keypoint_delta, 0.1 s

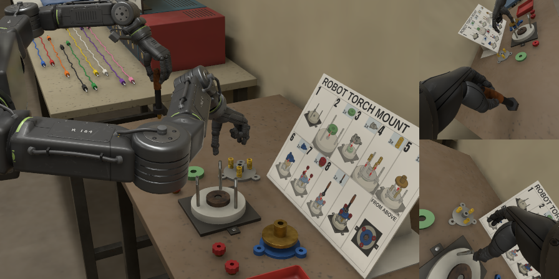R 34 575 1086, 4 100 -4, 76 -1 65, 68, tips 13 -1 105, 20 80 106, 5 79 106, -8 34 56, -18 34 49. L -160 525 1407, 0 100 0, -90 0 43, 15, tips 14 -24 105, 18 -53 106, 4 -50 105, -10 -45 102, -23 -46 92. Base. Camera 715, -1 46 89, 100 2 0

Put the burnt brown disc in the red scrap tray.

R485499444498500493483502520t500500500i500500500m500500500r500500499l500499501 L500499499514500495487501508t502486496i499514495m500501500r500500500l500500500 B500500500
